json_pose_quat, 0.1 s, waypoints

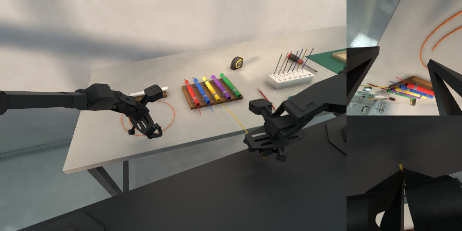R 130 -120 71, 12 -2 -99, 11 99 -1, 1. L 346 162 82, 9 -47 -88, 97 22 -2, 66. Camera -59 187 524, 70 -16 -70, -31 -95 -9
{"right": {"position": [0.130, -0.120, 0.071], "rotation": [0.063, 0.054, 0.997, -0.007], "gripper": 0.001}, "left": {"position": [0.346, 0.162, 0.082], "rotation": [0.188, 0.601, 0.760, -0.161], "gripper": 0.066}}

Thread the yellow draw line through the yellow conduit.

{"right": {"position": [0.132, -0.120, 0.071], "rotation": [0.065, 0.051, 0.997, -0.007], "gripper": 0.000}, "left": {"position": [0.346, 0.161, 0.082], "rotation": [0.189, 0.604, 0.758, -0.156]}}
